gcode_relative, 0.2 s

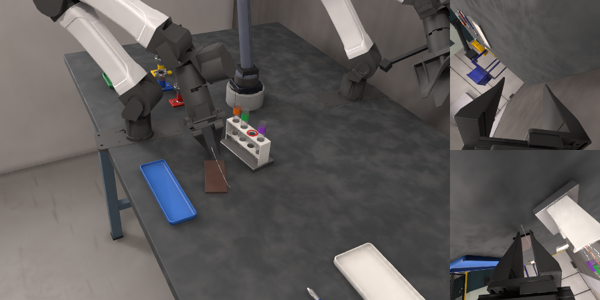R 196 -164 16, 53 16 -83, 12 96 26, 18. L 287 333 117, 79 -25 -56, -9 85 -52, 75. Camera 903 -455 614, -72 33 -61, 37 93 5

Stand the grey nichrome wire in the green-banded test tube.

T1 G91 G1 X0.1 Y-0.3 Z-2.1 A0.1 B-0.2 C-0.2 S0.0
